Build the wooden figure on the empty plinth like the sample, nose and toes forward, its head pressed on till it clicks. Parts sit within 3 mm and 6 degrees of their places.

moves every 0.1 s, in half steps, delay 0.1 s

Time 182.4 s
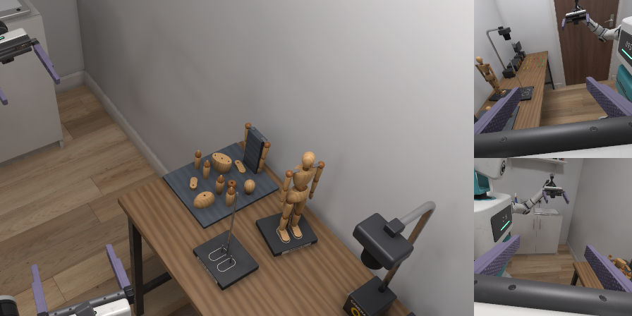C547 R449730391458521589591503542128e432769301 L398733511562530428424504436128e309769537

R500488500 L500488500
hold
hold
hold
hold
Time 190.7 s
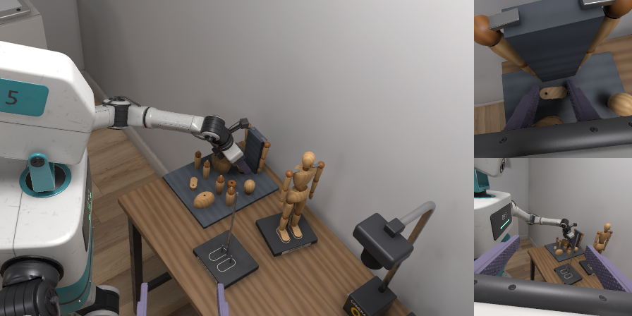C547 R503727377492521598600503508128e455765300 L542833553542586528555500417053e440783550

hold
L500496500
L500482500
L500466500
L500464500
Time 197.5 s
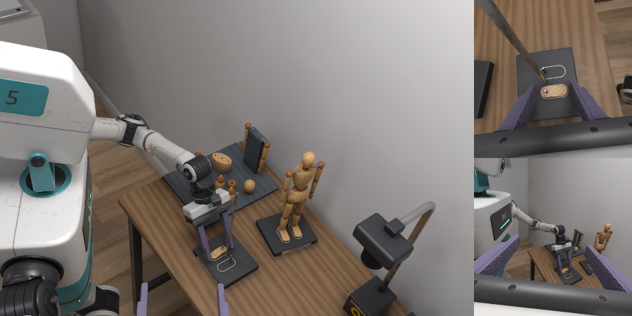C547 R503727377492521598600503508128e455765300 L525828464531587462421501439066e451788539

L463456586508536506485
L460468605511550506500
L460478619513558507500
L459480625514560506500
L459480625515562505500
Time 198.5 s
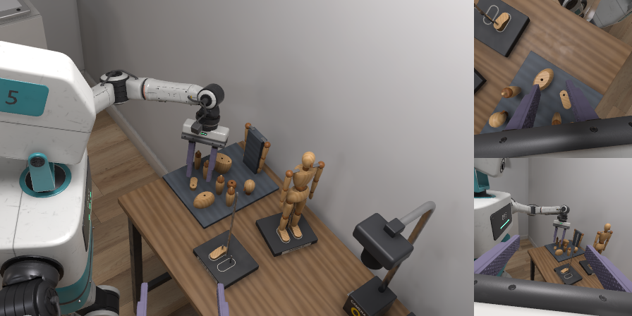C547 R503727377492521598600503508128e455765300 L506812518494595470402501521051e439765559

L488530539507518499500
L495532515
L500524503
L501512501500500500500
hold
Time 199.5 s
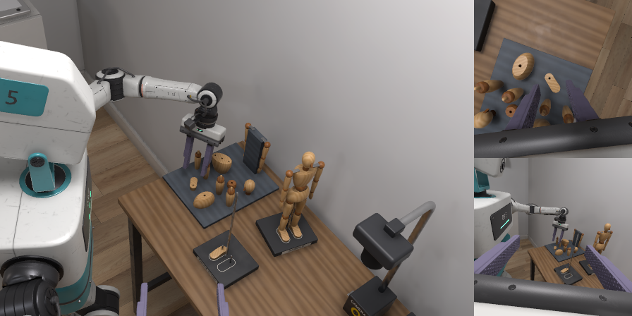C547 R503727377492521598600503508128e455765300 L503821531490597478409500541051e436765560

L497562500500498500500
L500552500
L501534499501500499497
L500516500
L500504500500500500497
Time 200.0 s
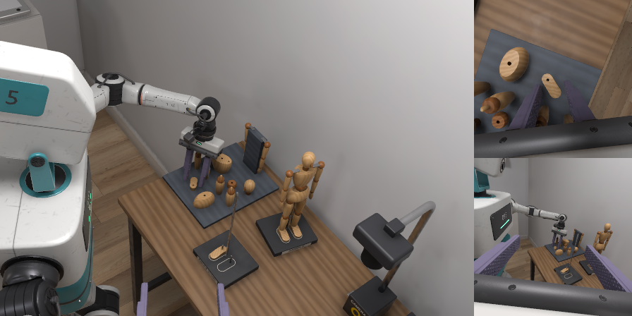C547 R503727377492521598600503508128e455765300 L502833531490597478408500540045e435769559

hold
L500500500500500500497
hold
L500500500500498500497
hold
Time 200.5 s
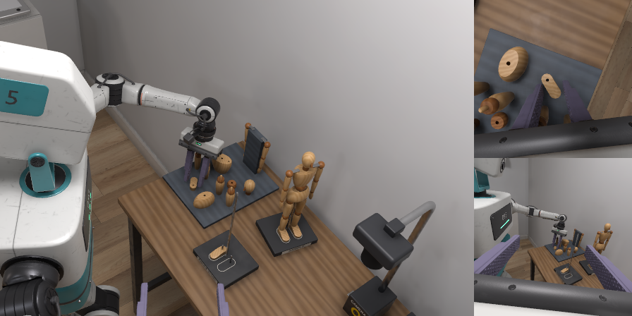C547 R503727377492521598600503508128e455765300 L502834531490597478408500540035e435769559

L500500500500500500497
hold
L500500500500500500497
hold
L500500500500500500497
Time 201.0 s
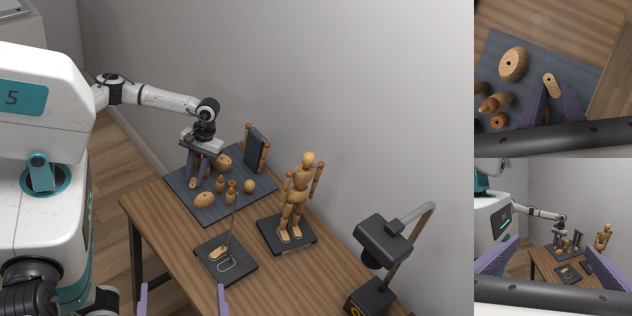C547 R503727377492521598600503508128e455765300 L502834531490597478408500540030e435769559

hold
L500500500500500500497
hold
L500500500500500500497
hold
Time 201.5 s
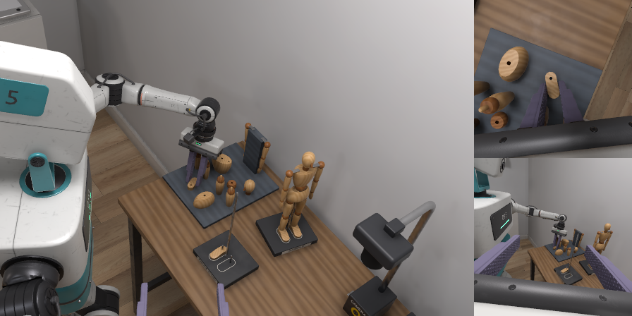C547 R503727377492521598600503508128e455765300 L502834531490597478408500540024e435769559

L501496501
L500482500
L500466500
L500462500
L500468500
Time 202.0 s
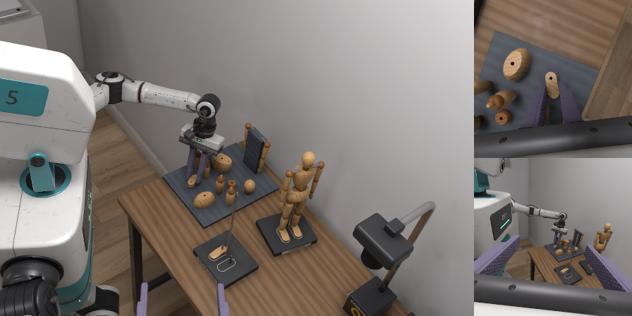C547 R503727377492521598600503508128e455765300 L502830531490597478408500540023e435768560

L500482500
hold
hold
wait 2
L500484494500496500500
L502466482500488500500
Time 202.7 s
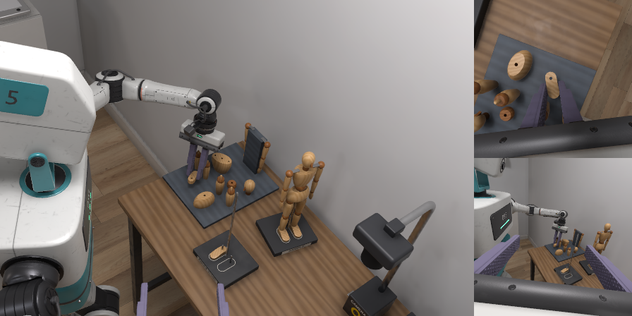C547 R503727377492521598600503508128e455765300 L502826531490597478408500540023e435766560

L507466449500468500500
L511476417500446500500e506514494
L515484391500428500500e513524488
L517488376497418500500
L517490370497412500500
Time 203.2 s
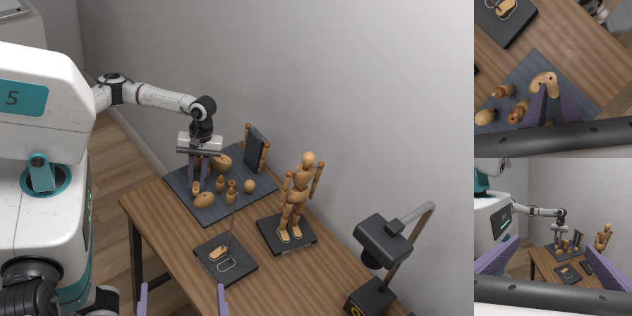C547 R503727377492521598600503508128e455765300 L505819515499597476400500503023e437768559

L517490370499412501500
L518488372499412501500
L518488374497412500500
L517488376499410499500
L515488377499410499500e600516396
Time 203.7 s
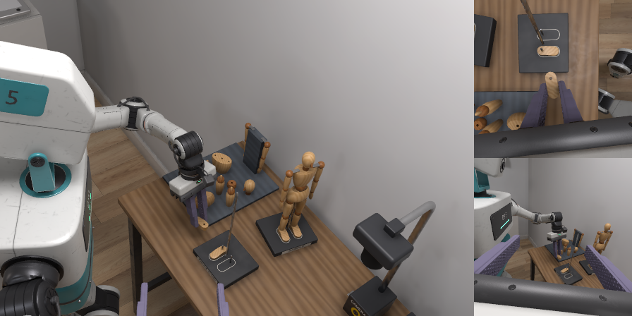C547 R503727378492521597600503508128e455765300 L510815476519597484435500424023e454778546

L518488383497412500500e602478399
L523490397497412500500e597450404
L534494429499414499500e578434422
L545498463499418499500e558426445
L558500500497422500500e539428468
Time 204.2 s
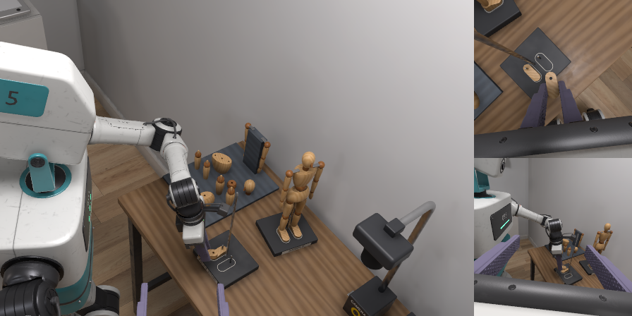C547 R503727377492521598600503508128e455765300 L517813450525597503511501401023e480771519

L566504525497428500500e524438485
L555518531499446499500e510468496
L536532526499466499500
L517536514
L506530506499496499500
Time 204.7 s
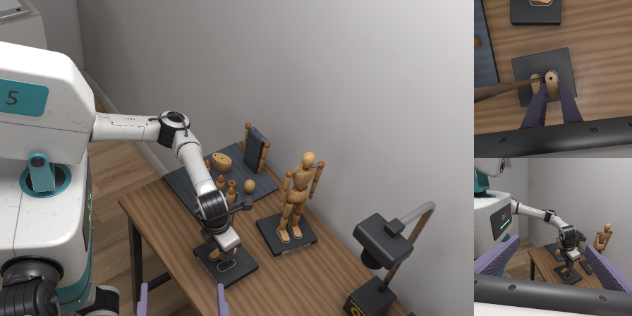C547 R503727377492521598600503508128e455765300 L530818456521597514558500418023e486760514

L500518500
hold
hold
hold
L499502499500500503490
L497506497497500506490
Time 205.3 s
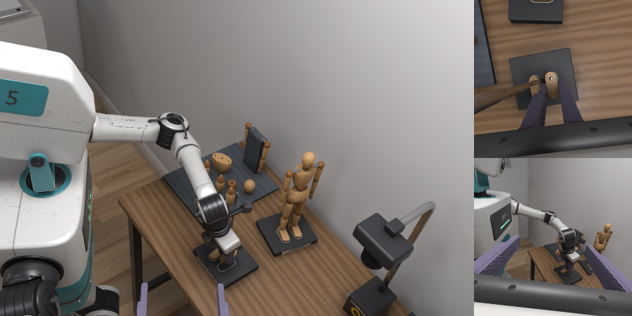C547 R503727377492521598600503508128e455765300 L530821456521597514558499418023e485762515

L497506497497500506490
L500506500
L500506500
L500506500
L500506500499500501500
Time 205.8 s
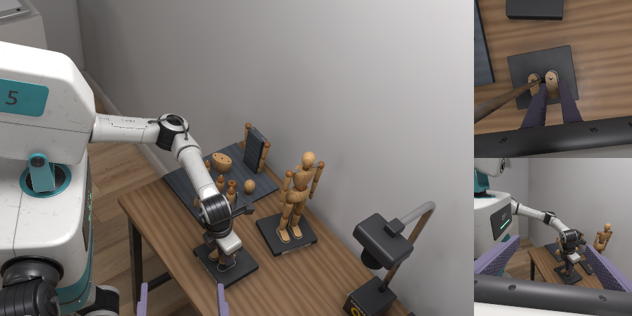C547 R503727377492521598600503508128e455765300 L530823456518598513558500419022e485763514

L500508500
L500510500497500503500
L500510500
L500510500499500501500
L500510500
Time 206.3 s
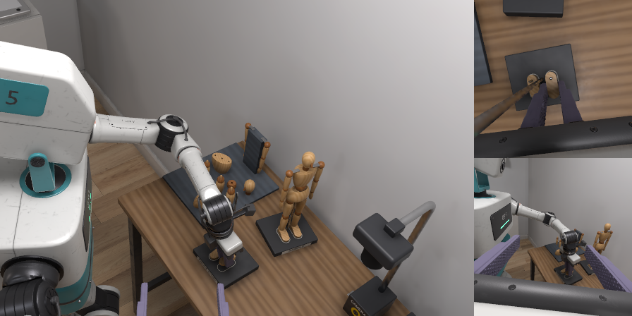C547 R503727377492521598600503508128e455765300 L530825456516598511558500419022e484764515

L500512500
L500512500
L499510499
L499510499
L499510499
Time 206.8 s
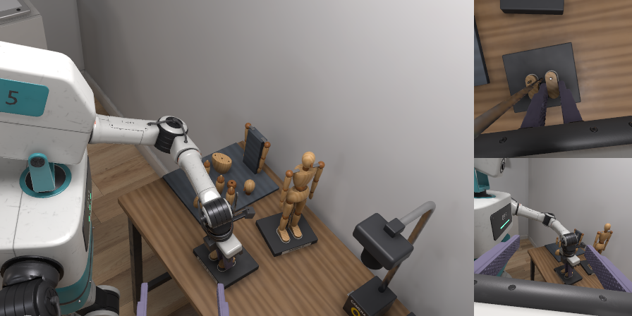C547 R503727377492521598600503508128e455765300 L530828456516598511558500419022e484765514

L499512499503500497500
L499512499
L500510500501502496500
L500510500
L500506500501500499500
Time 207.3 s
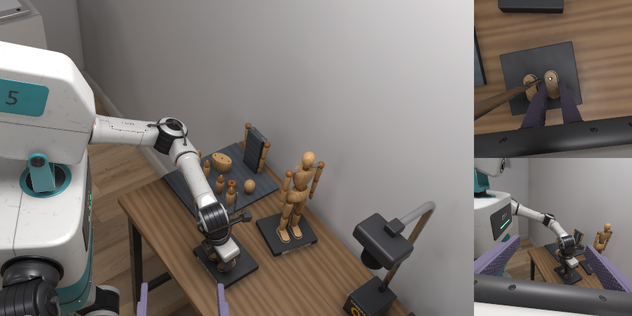C547 R503727377492521598600503508128e455765300 L530831456519597513558500418022e484766514

hold
hold
L500502500500500500510
hold
hold
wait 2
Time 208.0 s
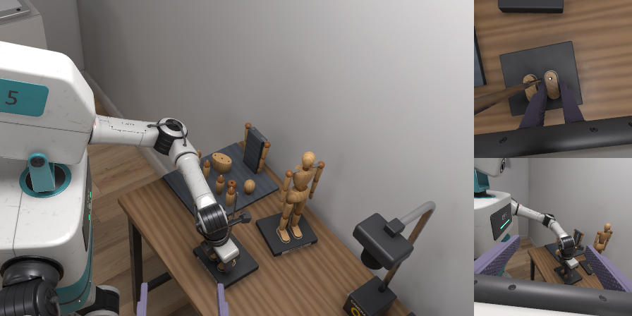C547 R503727377492521598600503508128e455765300 L530831456520597514558500418025e484767514

hold
L499490499
L493472496
L487454490
L478448483501504499500
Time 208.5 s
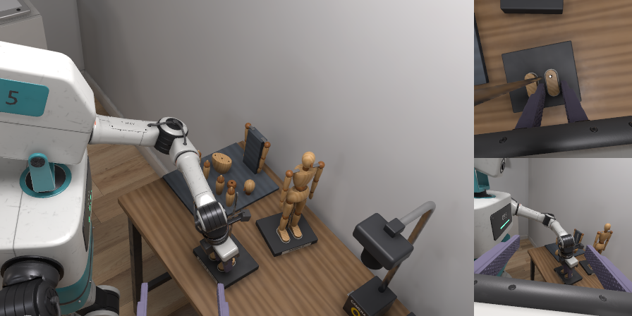C547 R503727377492521598600503508128e455765300 L529827455520597514558500418032e484766514

L468454487503510497500
L463466508504514493500
L462478542504520490506
L464482581506526489500
L468482608507530487500
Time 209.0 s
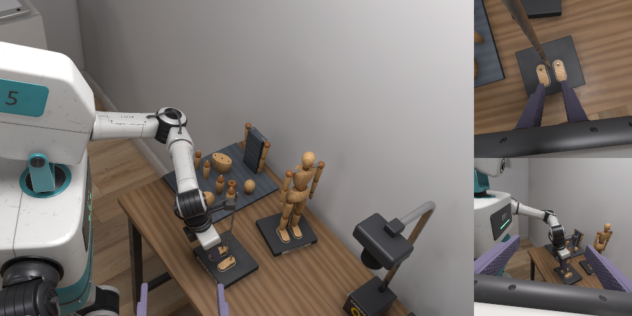C547 R503727377492520598600503508128e455765300 L521818456526595514548499413032e483762519

L472482621507530487500
L474482623506528486500
L475482624506528486500
L474484623504528487500
L474484623503528486500
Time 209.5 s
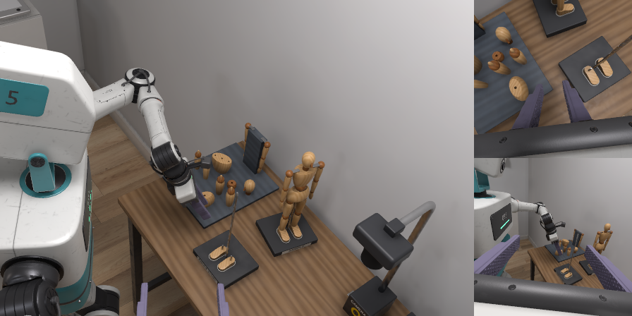C547 R503727377492520598600503508128e455765300 L513813488543590509522499403038e458756552

L474484623503528486500
L475482624503528486500
L474482623500528486500
L472484621499528484500
L474482617499528484500e365456475
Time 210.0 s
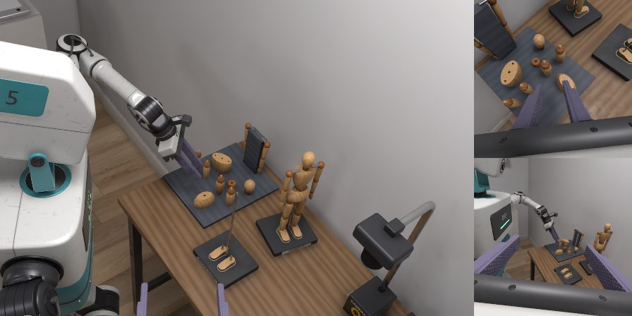C547 R503727377492520598600503508128e455765300 L505808524556583495493499400038e408743567

L477482608499526487500e407472473
L483488592499522487500e441486479
L490508565499518490500
L499522540500512494500
L505530517
